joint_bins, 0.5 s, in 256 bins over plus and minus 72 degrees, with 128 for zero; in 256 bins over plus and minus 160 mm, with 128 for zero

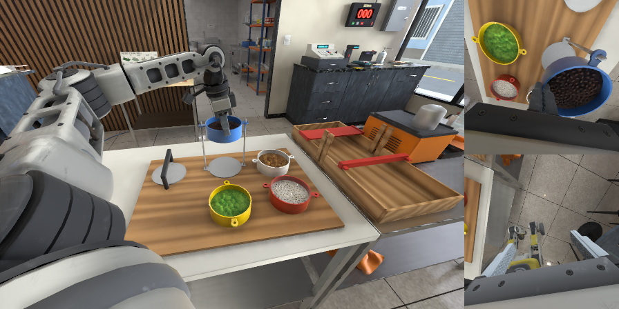R joints -7 133 40 110 -40 97 -139, 313 -255 386, 0 0 -100, 0 -100 0, 110. L joints 114 75 -105 90 -80 89 -20, 452 429 210, 15 -10 -98, 58 82 1, 3. Torso joints 362. Base. Head 44 35. Camera 103 62 473, 59 57 -57, 70 -71 0

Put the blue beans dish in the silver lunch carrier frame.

128 128 128 128 128 128 128 255 108 131 122 132 121 102 128 1 128 128 128 128 128 128
